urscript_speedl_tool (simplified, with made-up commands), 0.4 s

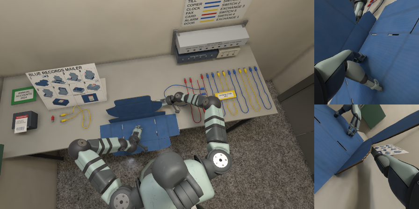R -10 1226 435, -37 93 -5, -92 -37 -12, 26, tips 51 86 61, 22 119 83, 4 129 86, -15 121 82. L -121 1221 239, 2 100 2, -14 2 -99, 81, tips 13 11 103, 18 -88 105, 4 -89 105, -11 -90 102. Base. Camera 2084, 0 94 35, 100 0 0

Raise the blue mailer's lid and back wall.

right: speedl(in_tool([-0.021, -0.070, -0.056, 0.00, 0.00, 0.00]), a=5)
right: rq_move(172)
right: set_thumb([-0.009, 0.002, 0.004])
right: set_index([0.000, 0.000, 0.000])
right: set_middle([0.000, 0.000, 0.000])
right: set_ring([0.000, 0.000, 0.000])
left: speedl(in_tool([0.002, 0.000, -0.001, 0.00, 0.00, 0.00]), a=5)
left: rq_move(0)
left: set_thumb([0.000, 0.000, 0.000])
left: set_index([0.000, 0.000, 0.000])
left: set_middle([0.000, 0.000, 0.000])
left: set_ring([0.000, 0.000, 0.000])
set_base([0.000, 0.000, 0.000])
